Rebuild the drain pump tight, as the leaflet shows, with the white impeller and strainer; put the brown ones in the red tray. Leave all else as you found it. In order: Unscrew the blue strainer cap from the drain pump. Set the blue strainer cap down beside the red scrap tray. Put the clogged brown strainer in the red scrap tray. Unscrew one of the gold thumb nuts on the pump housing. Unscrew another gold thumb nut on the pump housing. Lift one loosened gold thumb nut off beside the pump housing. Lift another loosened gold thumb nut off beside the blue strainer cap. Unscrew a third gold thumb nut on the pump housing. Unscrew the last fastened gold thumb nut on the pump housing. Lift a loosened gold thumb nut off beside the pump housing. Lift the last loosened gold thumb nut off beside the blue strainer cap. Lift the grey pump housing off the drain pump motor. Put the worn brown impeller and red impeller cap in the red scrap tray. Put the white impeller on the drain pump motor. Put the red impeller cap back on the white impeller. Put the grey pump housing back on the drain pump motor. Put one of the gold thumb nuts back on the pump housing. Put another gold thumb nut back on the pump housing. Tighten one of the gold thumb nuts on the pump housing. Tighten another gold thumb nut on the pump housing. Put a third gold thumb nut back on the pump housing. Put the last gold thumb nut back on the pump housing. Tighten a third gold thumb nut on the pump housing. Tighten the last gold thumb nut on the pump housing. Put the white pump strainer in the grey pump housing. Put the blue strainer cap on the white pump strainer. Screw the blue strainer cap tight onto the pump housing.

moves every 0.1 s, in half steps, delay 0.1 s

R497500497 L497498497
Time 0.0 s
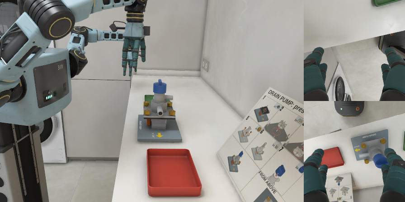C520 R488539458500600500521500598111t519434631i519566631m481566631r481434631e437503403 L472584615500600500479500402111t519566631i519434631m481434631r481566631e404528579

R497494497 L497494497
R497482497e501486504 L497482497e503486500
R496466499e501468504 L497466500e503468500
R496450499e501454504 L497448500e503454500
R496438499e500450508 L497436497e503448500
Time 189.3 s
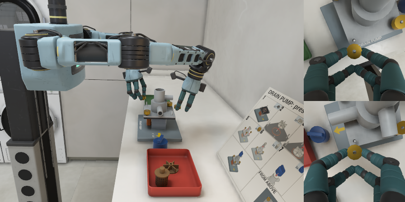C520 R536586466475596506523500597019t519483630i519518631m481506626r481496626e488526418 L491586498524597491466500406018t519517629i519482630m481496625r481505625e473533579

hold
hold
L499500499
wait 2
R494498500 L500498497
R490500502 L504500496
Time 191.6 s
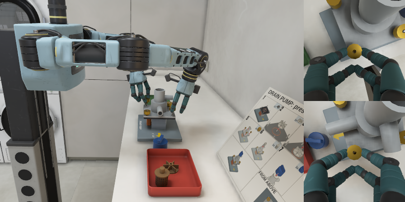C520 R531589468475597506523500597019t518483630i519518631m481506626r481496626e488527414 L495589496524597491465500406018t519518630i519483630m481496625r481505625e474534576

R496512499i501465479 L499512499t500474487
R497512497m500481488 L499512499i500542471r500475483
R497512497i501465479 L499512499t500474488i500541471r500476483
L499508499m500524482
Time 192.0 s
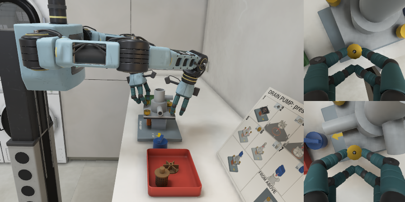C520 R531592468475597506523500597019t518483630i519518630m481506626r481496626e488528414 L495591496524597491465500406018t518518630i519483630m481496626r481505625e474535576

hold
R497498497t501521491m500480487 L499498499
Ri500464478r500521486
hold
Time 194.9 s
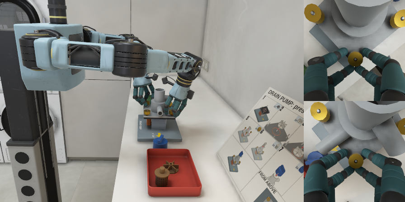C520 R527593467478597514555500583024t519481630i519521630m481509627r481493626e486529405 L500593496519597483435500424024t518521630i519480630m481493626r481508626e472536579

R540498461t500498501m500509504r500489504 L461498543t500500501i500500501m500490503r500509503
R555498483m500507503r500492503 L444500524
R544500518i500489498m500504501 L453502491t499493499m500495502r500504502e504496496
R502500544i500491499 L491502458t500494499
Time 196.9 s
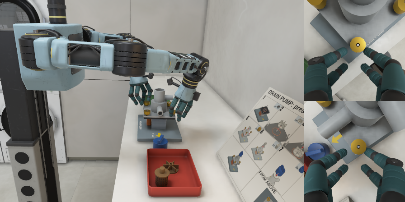C520 R534592464478596515555500583028t519479631i519523631m481522631r481479631e487529408 L493593500520597483435500424027t518523631i519479631m481479631r481521631e469535584

R460500545i500498499r500499500 L530500449
R444498515i500499500 L548498474i500501500
R452500484t500507499i500501500e492492453 L541498509
R494498458t500505499e492494468 L504498542e474492536
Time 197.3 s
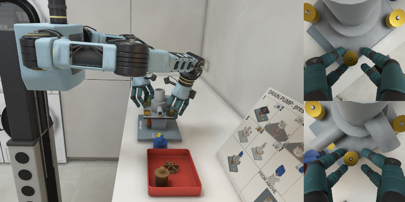C520 R528593468478597514555500584028t519476631i519521631m481522631r481478631e487529408 L499593494519597484435500424029t519521631i519476631m481479631r481522631e473536578

R533498454t500501499e499500499 L467498552e463492547
R552498481t500499500 L447500524e478498529
R543500516t500499500i500491499 L453500491t499494499e503502497
R501500542i500493499 L491500458e529506464
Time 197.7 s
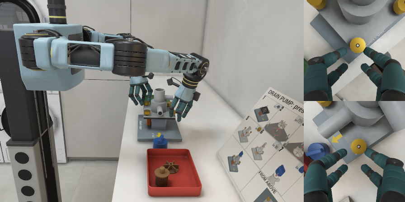C520 R533593463478596514555500583030t518478631i519525631m481522631r481478631e486528405 L494593500520597483435500424028t519523631i519478631m481479631r481522631e468535584

R461500546i500497500 L530500449t500499500e539502448
R442500517 L548498474i500501500
R450500483t501507499i500501500 L541498509i500507499
R494498455t501505499 L504498542
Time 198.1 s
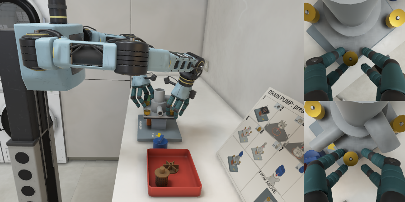C520 R528593469478597514555500584028t518476631i519521631m481522631r481478631e487528408 L498593494519597484435500424028t519521631i519476631m481479631r481522631e473535578

R533498454t500501500 L467498552i500502500
R553498482i500497499 L447500524
R543500516i500491498 L455500490
R501500542i500493498 L491502458t499496499
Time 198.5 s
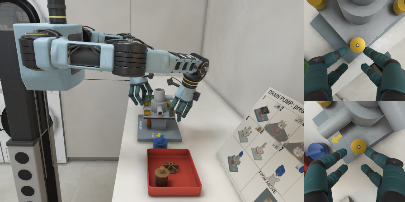C520 R533593463478596515555500583030t519479631i519525632m481522631r481478631e486529405 L494593500520597483435500424027t519523632i519479631m481479631r481522631e468535584

R461500546i500498500 L530500449t500499500i500499500
R442498517e495490470 L548498474
R450500483t501507499e491490452 L541498509t500501500i500507498
R494498455t501505499e492494465 L505498544i500505499e472490540
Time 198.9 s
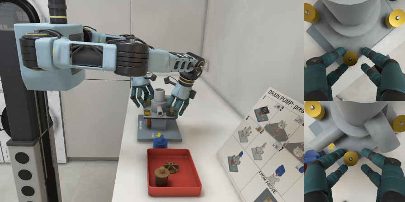C520 R528593469478597514555500584029t518476631i519521631m481522631r481478631e487529408 L498593494519597484435500424029t519521631i519476632m481479631r481522631e473536578

R533498454t500501500e500500497 L466500553
R553498482e509506539 L447500524
R543500516i500491498 L455500490t499494499i500499500
R501500542i500493498 L492500456t500496499i500499500
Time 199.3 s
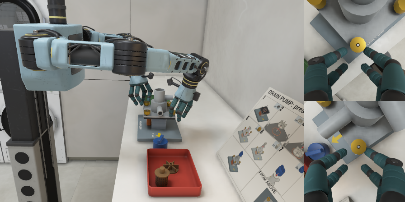C520 R534593464478596514555500583028t519479631i519523632m481522631r481478631e487529408 L493593500520597483435500424027t519523631i519479631m481479631r481522631e469535584

R461500546i500498499 L529500447t500499500
R442498517 L548498474i500501500
R452498484t501507499 L540498511i500507499
R495496456 L505498544
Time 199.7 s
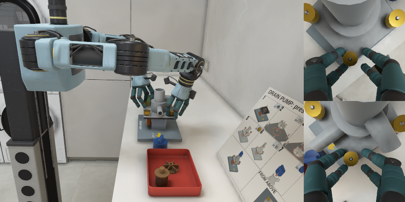C520 R528593468478597514555500584028t518477631i519521631m481522631r481478631e487528408 L498593494519597484435500424029t519522631i519476631m481479631r481522631e473536578

R532498453 L467498554i500502500e460492550
R545500471t500499500 L454500533
R535502495t500499500i500491499 L463500509t499494498
R519500507i500491499 L480502492t500494499
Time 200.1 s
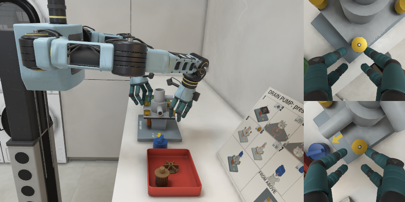C520 R532593463478596515555500583030t519479631i519525631m481522631r481478631e486528405 L494593501520596483435500424029t519524632i519479631m481479631r481522631e468535585

R506500506i500497500 Lt500498500
Lt500500501
Ri500501500 L496498499t500501500
hold
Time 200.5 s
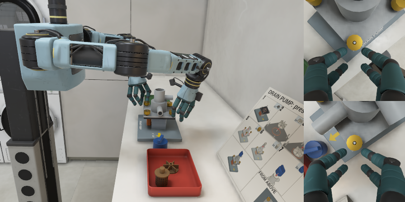C520 R534593464478596514555500583026t519478631i519520631m481522631r481478631e487529408 L493593500520597483435500424026t518521631i519479631m481479631r481522631e468535584

hold
hold
R504500510 L491500489
R505498521 L488498478
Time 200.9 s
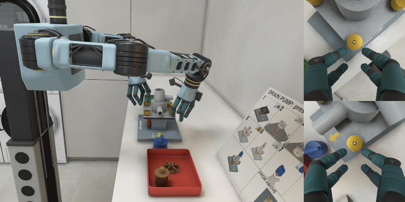C520 R534593464478597514555500583027t519478631i519521631m481522631r481478631e487529408 L493593500520597483435500424026t518521631i519479631m481479631r481522631e468535584

R481498534 L509498462
R453498538 L537498455
R439498514 L552500478
R452500481t501507499e491492452 L543500511i500508498
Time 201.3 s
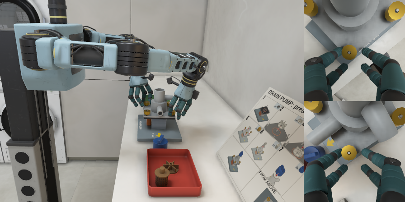C520 R530593469478597514555500584032t518473632i519521631m481522631r481478631e487529409 L496593494519597484435500424033t518521631i519472632m481479631r481522631e472536579

R494498455t500506499e494494466 L505500544
R533498454t500502500 L466498553i500502499
R552498483 L445500525e478494529
R543500516t500499500i500491498 L455500490t499494499
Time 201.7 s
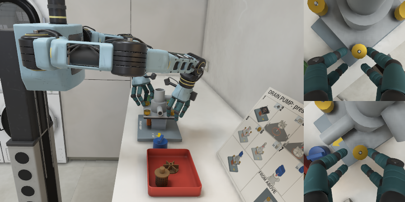C520 R531593463478597515555500583033t519480631i519529632m481522631r481478631e486528404 L496593500520597483435500424031t519527632i519479631m481479631r481522631e469536583

R501500542i500493499 L492500456t500496499
R460500545i500498500 L529500447t500499500i500499501
R442498517 L548498474
R452498484t501507499 L541498509i500507499
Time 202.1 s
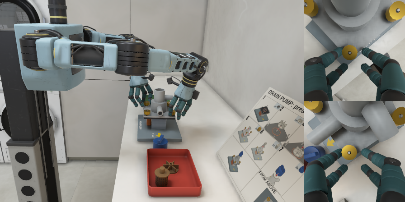C520 R530593469478596514555500584032t518473632i519521631m481522631r481478631e487529409 L496593494520597484435500424032t519521631i519473632m481479631r481522631e472536580

R494498455t500505499 L505498544
R533498454t500501500e500496497 L466498553i500502499
R552500483e509500539 L445500525
R543500516i500491498 L455500490
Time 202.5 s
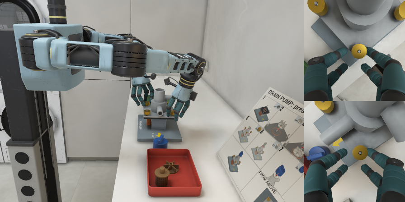C520 R531593463478596515555500583034t519479631i519529633m481522631r481478631e486528403 L496593500520597483435500424031t519527632i519479631m481479631r481522631e469536583

R501498542i500493498 L492500456t500496499
R461498543i500498499 L532500447e540498447
R444498515 L548498474t500500499i500501500
R452500484 L540498511t500501500
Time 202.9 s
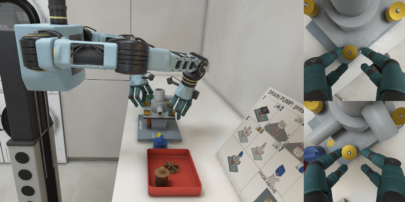C520 R530593469478596514555500584032t518473632i519521631m481522631r481478631e487528409 L496593494519597484435500424031t519521631i519473632m481479631r481522631e472536580

R494498458t500505499 L502498544i500505499
R533498454t500501499 L466500553i500502500
R551500482 L447500524t500499500
R543500516t500499500i500491499 L455500490t499494499
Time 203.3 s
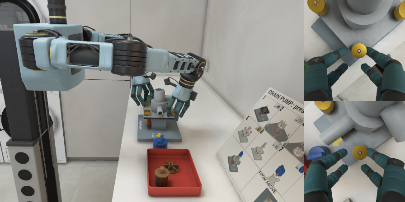C520 R531593463478597515555500583033t519479631i519529632m481522631r481478631e486528404 L496593500520597483435500424031t519527632i519479631m481479631r481522631e469535583

R501500542i500493499 L492500456
R461500546i500498500 L530500449t500499500
R442498517 L548498474i500501500
R450498483t501507499 L541498509e499492504
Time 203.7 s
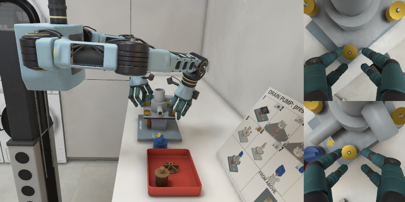C520 R530593469478597514555500584032t518473632i519521631m481522631r481478631e487529409 L496593495519597484435500424032t518521631i519473632m481479631r481522631e472536580

R494498455t500505499e492494465 L504498542i500505499
R533498454t500501500 L467498552i500502499
R553500482 L447500524
R543500516i500491498 L455502490t499494499
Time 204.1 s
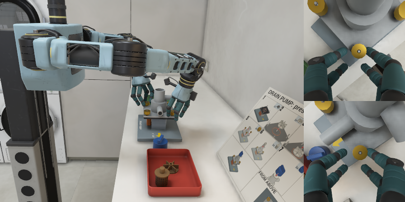C520 R531593463478597515555500583034t519479631i519529633m481522631r481478631e486528404 L496593500520597483435500424031t519526632i519479631m481479631r481522631e469535583

R501500542i500493498 L492502456i500499500
R461500546i500498499 L530500449
R444500515 L548498474
R450500483t501507499 L540498511i500507499
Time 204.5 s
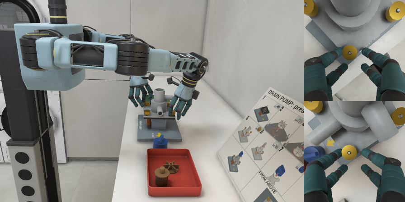C520 R529593469478597514555500584030t518475632i519521631m481522631r481478631e487529408 L497593494519597484435500424030t518521631i519474631m481479631r481522631e473536578

R492498456t500505499e494494466 L505498544
R532498453 L467498554i500502500
R546498472t500499500i500497500 L454500533t500499499
R534500497500498500500t500499500i500491499 L465500508500498500500t500494498
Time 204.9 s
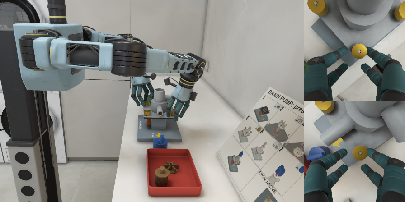C520 R530593463478597515555500583034t518479631i519530632m481522631r481478631e486528403 L496593500520597483435500424032t519527632i519479631m481479631r481522631e469536583

R506500520500488500500i500491499 L491500480500490500500t500495499
R484500526499480499500i500497499 L511500469500482500500t500499500
R479498519499482499500 L514498474500484500500
Ri500501500
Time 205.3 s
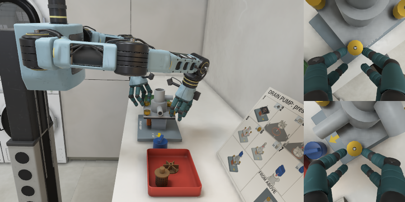C520 R532593466477597513549500587026t518478631i519521631m481522631r481478631e487529408 L495593498521597484440500420026t519521631i519479631m481479631r481522631e470537582

R493498502500496500500
hold
hold
hold
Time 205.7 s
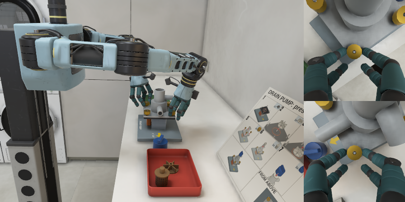C520 R531593467477597512546500589027t518478631i519521631m481522631r481478631e487529409 L496593497521597485442500419026t519521631i519479631m481479631r481522631e471537580

hold
Rt500505500i500495500m500495500r500504500 Lt500495500i500505500m500505500r500495500
hold
R497498500501502499500t500505500i500498500r500504500 Li500505500
Rt500499500i500501500m500496500r500504500 Lt500499500i500502500m500501500r500499500
R497500497500504500500t500509497i500486495m500488496r500512496 L497500500500502500500t500483493i500527488m500524489r500476489
